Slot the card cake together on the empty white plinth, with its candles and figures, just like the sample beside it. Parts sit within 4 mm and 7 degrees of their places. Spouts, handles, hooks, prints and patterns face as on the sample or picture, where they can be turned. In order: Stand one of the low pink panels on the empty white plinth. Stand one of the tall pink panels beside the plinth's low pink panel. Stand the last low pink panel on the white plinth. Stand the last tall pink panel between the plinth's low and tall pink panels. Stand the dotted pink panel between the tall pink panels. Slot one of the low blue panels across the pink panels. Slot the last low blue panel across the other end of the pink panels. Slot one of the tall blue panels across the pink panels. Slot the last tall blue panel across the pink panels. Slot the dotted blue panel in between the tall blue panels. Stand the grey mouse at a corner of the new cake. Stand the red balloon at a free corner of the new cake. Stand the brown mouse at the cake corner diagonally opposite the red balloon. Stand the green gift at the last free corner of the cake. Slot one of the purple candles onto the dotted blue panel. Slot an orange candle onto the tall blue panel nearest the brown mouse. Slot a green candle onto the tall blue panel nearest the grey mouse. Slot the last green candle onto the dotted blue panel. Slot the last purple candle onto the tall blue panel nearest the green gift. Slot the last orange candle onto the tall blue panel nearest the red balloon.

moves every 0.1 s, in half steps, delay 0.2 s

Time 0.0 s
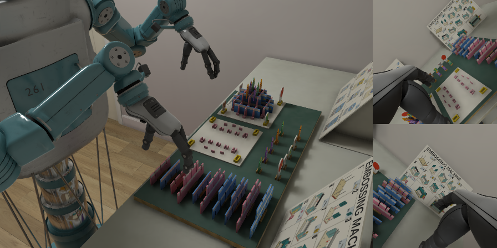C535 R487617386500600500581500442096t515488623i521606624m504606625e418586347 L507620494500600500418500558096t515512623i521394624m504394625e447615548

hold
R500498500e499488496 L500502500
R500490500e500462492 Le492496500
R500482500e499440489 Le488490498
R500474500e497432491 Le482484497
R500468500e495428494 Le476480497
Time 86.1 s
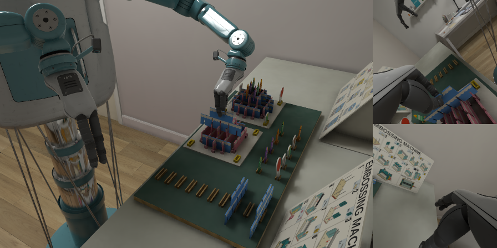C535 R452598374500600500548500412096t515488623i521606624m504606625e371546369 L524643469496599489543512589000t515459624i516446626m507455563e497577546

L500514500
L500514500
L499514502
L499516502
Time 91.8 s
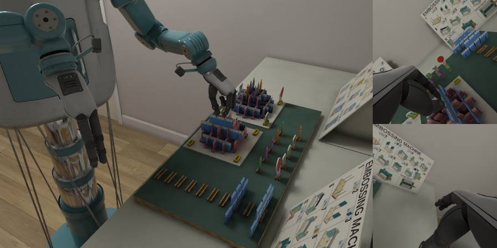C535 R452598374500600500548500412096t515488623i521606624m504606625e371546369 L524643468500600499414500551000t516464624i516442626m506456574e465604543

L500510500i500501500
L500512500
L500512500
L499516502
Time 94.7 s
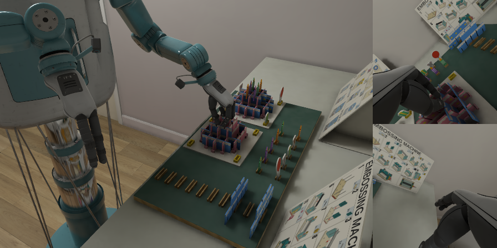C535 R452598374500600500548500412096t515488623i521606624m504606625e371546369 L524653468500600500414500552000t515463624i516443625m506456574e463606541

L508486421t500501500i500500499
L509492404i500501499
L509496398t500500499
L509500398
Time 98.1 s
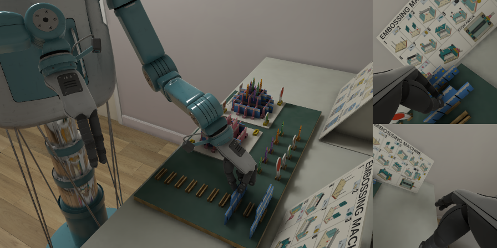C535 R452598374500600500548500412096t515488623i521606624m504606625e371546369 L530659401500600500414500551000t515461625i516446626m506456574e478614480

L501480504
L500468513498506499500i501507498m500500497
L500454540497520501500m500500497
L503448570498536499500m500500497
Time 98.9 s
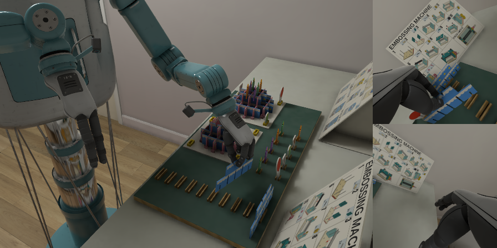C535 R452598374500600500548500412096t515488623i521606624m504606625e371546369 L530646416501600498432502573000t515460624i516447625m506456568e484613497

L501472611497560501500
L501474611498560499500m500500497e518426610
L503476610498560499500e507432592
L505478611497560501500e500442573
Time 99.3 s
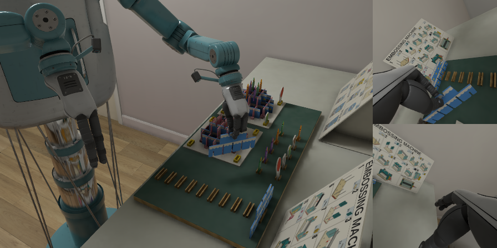C535 R452598374500600500548500412096t515488623i521606624m504606625e371546369 L530640439500600497467503594000t515460624i516447625m506456565e492602524

L505482611497560501500e495454557
L505482611497560501500e493464544
L503486610498560499500
L503492604498556499500
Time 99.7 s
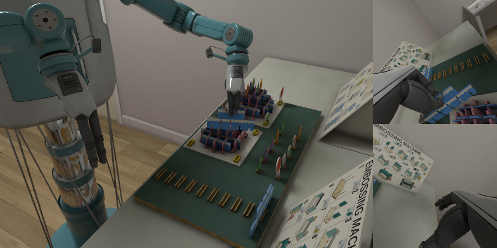C535 R452598374500600500548500412096t515488623i521606624m504606625e371546369 L531636461499600495509505599000t515460624i516447625m506456563e492590540

L503504576498542499500
L502512547499526502500
L501512523
hold
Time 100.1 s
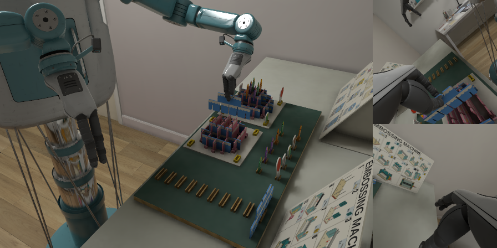C535 R452598374500600500548500412096t515488623i521606624m504606625e371546369 L531635479498600494542507590000t515460624i516447625m506456563e491586545

hold
hold
L500502500500500500500
L501506498497500501500
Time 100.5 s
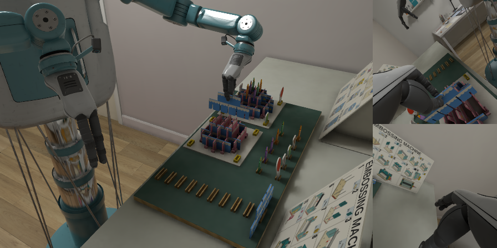C535 R452598374500600500548500412096t515488623i521606624m504606625e371546369 L532636481497600494544507589000t515460624i516447625m506456563e491586545

L503510499495500503500
L502512501
L500514500
L500512500
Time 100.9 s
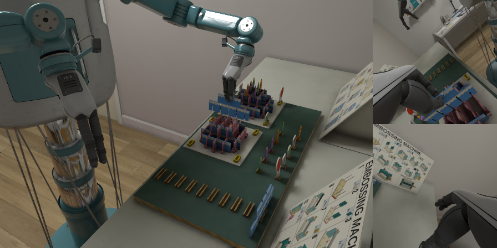C535 R452598374500600500548500412096t515488623i521606624m504606625e371546369 L532638481496600493545509589000t515460624i516447625m506456563e491586545

L500512500
L500512500
L500512500
L500512500
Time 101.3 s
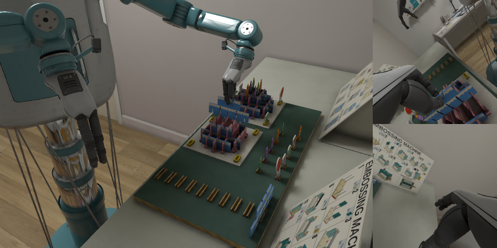C535 R452598374500600500548500412096t515488623i521606624m504606625e371546369 L532640481495600492545509589000t515460624i516447625m506456563e491587544

L499514502
L499514502
L500512500
hold
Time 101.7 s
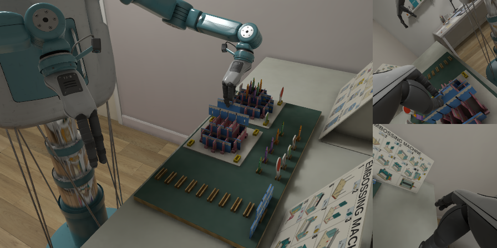C535 R452598374500600500548500412096t515488623i521606624m504606625e371546369 L532643481495600492544509589000t515460624i516447625m506456563e490588544

hold
hold
hold
hold
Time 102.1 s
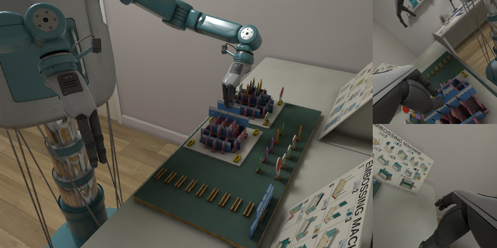C535 R452598374500600500548500412096t515488623i521606624m504606625e371546369 L532644481495600492544509589000t515460624i516447625m506456563e490589543

hold
L500502500502500501500
L500506500
L502510501
L500512500
L500514500
L500514500
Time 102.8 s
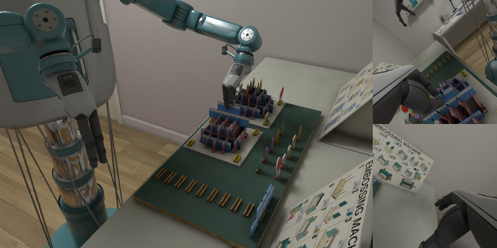C535 R452598374500600500548500412096t515488623i521606624m504606625e371546369 L532645481495600493545509589000t515460624i516447625m506456563e491589543

L502514501
L502516501
L500516500
L500514500
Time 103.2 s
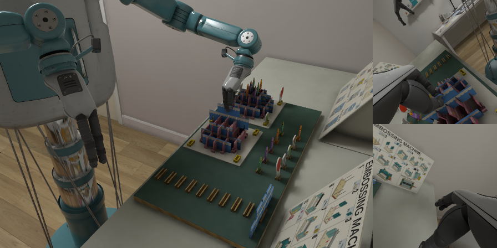C535 R452598374500600500548500412096t515488623i521606624m504606625e371546369 L532647481495600493544509589000t515460624i516447625m506456563e491589542

L500512500
hold
hold
hold
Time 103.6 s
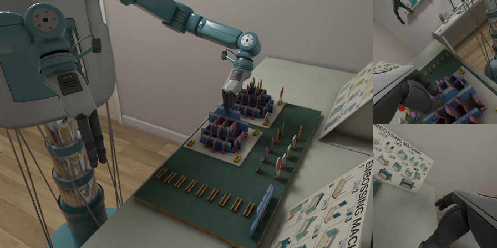C535 R452598374500600500548500412096t515488623i521606624m504606625e371546369 L532650481495600493544509589000t515460624i516447625m506456563e490590542

hold
Lt501494498m500499499
Lt501497499i501503499
Lt500501500i500499500m500501500
Lm500501501
Lt500502500i499498500
Lt500502500i499498500
Lt500503500i499497500
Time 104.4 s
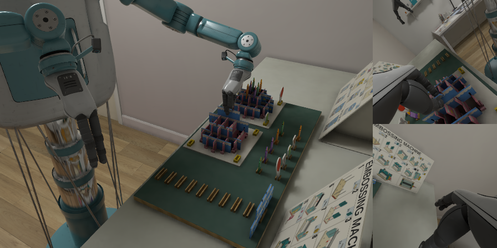C535 R452598374500600500548500412096t515488623i521606624m504606625e371546369 L532650481495600493544508589000t515462624i516445626m507456563e490590542

Lt500501500i500498500
Lt500501500i500498500m500502503
L500490500500498500500m500501507
L500476500500494500500m500499505
L500464500500482500500t501501500m500500504
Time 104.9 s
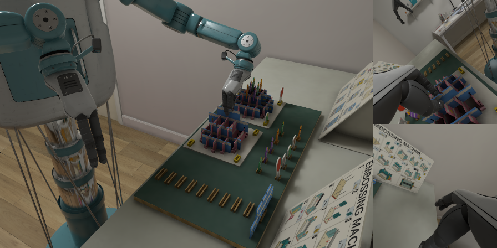C535 R452598374500600500548500412096t515488623i521606624m504606625e371546369 L532650481495600493544508589000t515464624i516443625m507457565e490590542

L500460500502462501500m500500502
L500466500504448501500t500501500m500500502
L497478501504442499500m500500502
L498490499503442499500m500500502
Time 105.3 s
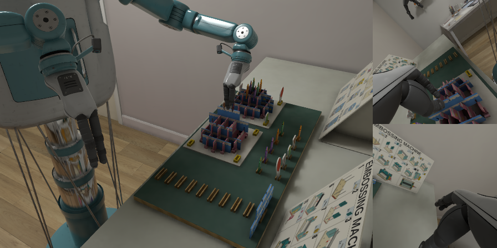C535 R452598374500600500548500412096t515488623i521606624m504606625e371546369 L532643481496600493527507596000t515464624i516442626m507457570e487589545

L500496500502442501500m500500502e456504522
L500498500504440501500m500500502
L498500499504436501500m500499502
L499504497502436501500
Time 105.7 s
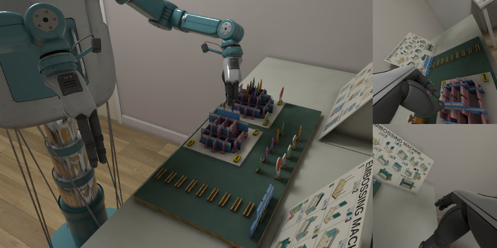C535 R452598374500600500548500412096t515488623i521606624m504606625e371546369 L532640481499600495486505599000t515465624i516442626m507457573e477591551

L501506498502436501500e452536487
L501506498504436501500
L500508500504436501500
L500510500504440499500
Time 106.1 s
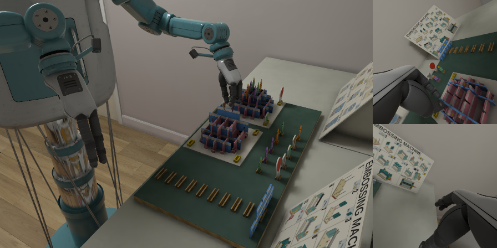C535 R452598374500600500548500412096t515488623i521606624m504606625e371546369 L532641481500600497444503583001t515465624i516442626m507456574e468595552

L500512500504448499500
L501510498502464501500
hold
hold
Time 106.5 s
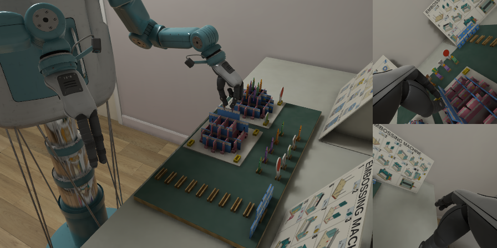C535 R452598374500600500548500412096t515488623i521606624m504606625e371546369 L532643481500600499418501557001t515465624i516442626m507456575e460604544

hold
L499500502t500499500i500501500
L499502502t500497500i500504499m500500499
L499506502t500499500i500501500m499500500
L499510502t500498499i500503499m500500499
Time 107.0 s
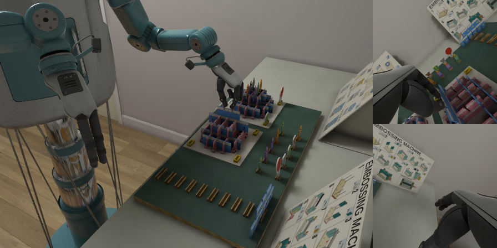C535 R452598374500600500548500412096t515488623i521606624m504606625e371546369 L531644481500600500414500551000t515464624i516442626m507456574e458606542

L500510500t500500501i500499500m500501500
L500512500502500501500
L500514500t500501501i500498501
L500514500i499497501
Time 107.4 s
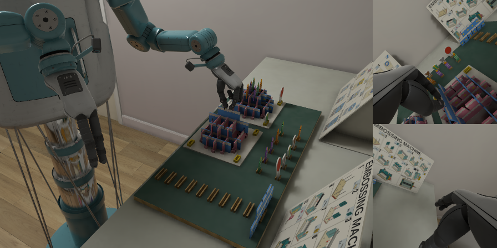C535 R452598374500600500548500412096t515488623i521606624m504606625e371546369 L531645481500600500414500552000t515463624i516445625m506457574e458606542

L500514500
L502514501m500499500
L502514501
L500514500
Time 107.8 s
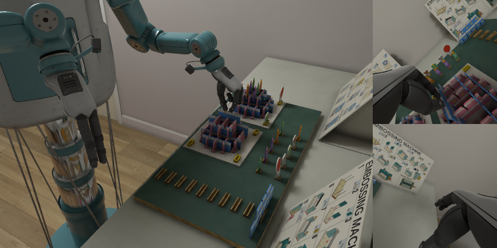C535 R452598374500600500548500412096t515488623i521606624m504606625e371546369 L531648481500600500414500551000t515464625i516444625m506457574e457607542

L500514500
L500514500i499497501
L500516500
L500516500
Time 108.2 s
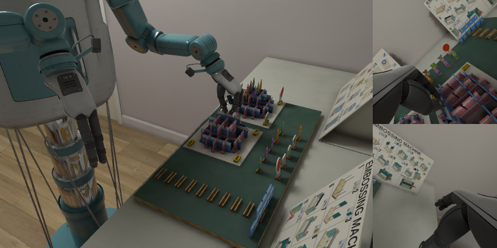C535 R452598374500600500548500412096t515488623i521606624m504606625e371546369 L532650481500600500414500552000t515464625i516444625m506456574e457607541

L500516500i499496501
L502514501
L502514501
L499516502
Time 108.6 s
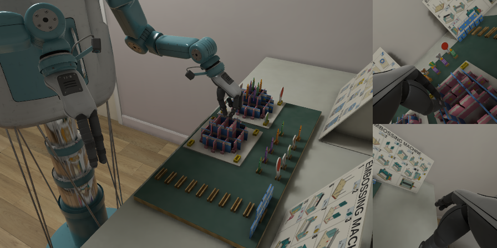C535 R452598374500600500548500412096t515488623i521606624m504606625e371546369 L532652481500600500414500552000t515464625i516444625m506456574e456607541

L499518502i499495502
L499514502i499494502
L499508504i499493502
L499506504t500499499i499492502
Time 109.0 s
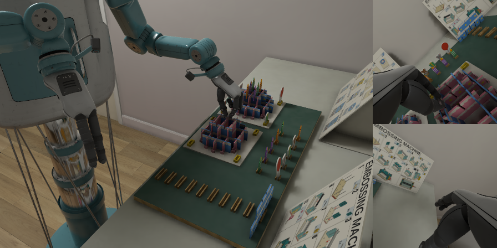C535 R452598374500600500548500412096t515488623i521606624m504606625e371546369 L532653480501600500414501552000t515464625i516446625m506456574e456608540

hold
L499506502i499492502
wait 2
L503504499t500501501i499492502
L503496490t500502500i498491501
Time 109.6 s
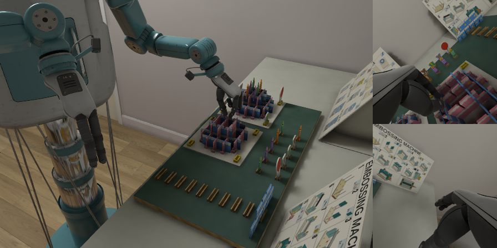C535 R452598374500600500548500412096t515488623i521606624m504606625e371546369 L531653481500600500414500552000t515463624i516444626m506456574e456608541

L506488475t500502500i498491501
L512484441i500500499
L516486409i501504499
L518492390i501505499
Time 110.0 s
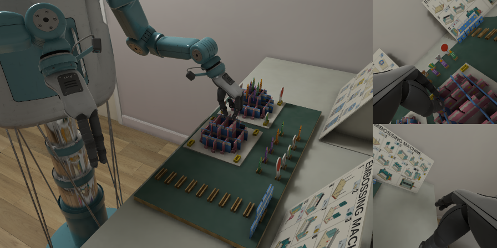C535 R452598374500600500548500412096t515488623i521606624m504606625e371546369 L532651477500600500414500551004t515465624i515436627m506456574e458608539

L517496384
L519498385
L519500386i500501500
L517502386
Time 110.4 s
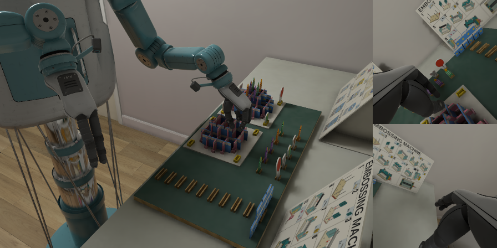C535 R452598374500600500548500412096t515488623i521606624m504606625e371546369 L535650455500600501414499551002t515465624i516441626m506456574e467614524

L517504386
L517502384
L517504384
L517504386
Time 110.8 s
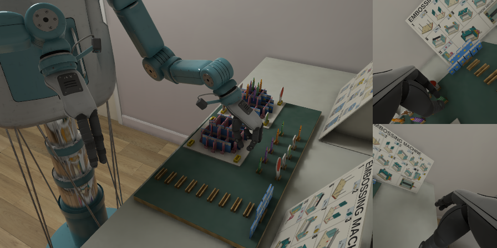C535 R452598374500600500548500412096t515488623i521606624m504606625e371546369 L539650431500600501414499551001t515465624i516441626m506456574e476616504

L517506386
L516506388
L516508396
L512508420
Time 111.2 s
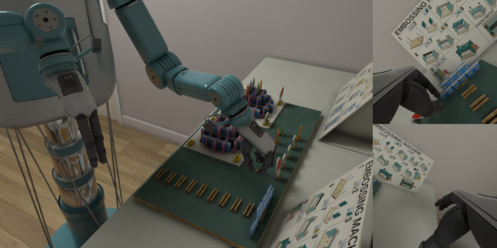C535 R452598374500600500548500412096t515488623i521606624m504606625e371546369 L542651407500600501414499551001t515465624i516441626m506456574e481613482

L508508448
L503506476
hold
L500500500
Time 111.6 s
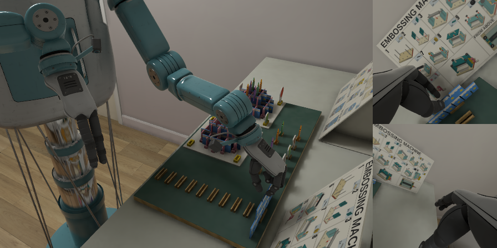C535 R452598374500600500548500412096t515488623i521606624m504606625e371546369 L545653392500600501414499551001t515465624i516441626m506456574e484606466

hold
hold
L501506503
L500512500
L500520500
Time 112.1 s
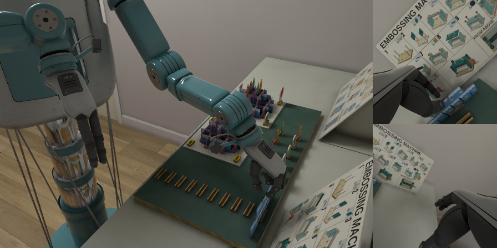C535 R452598374500600500548500412096t515488623i521606624m504606625e371546369 L545653392500600500414500552001t515465624i516441626m506456574e484605465

L500524500
L500522500
L500516500
L500508500
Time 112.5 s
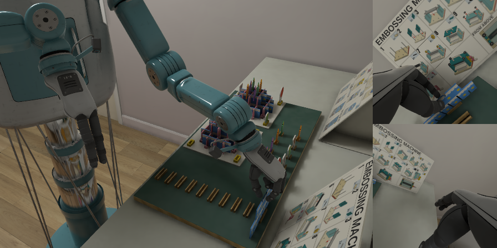C535 R452598374500600500548500412096t515488623i521606624m504606625e371546369 L545657392500600500414500552001t515465624i516441626m506456574e483605465

hold
hold
Lt500496500i501506500
hold
Li501506499
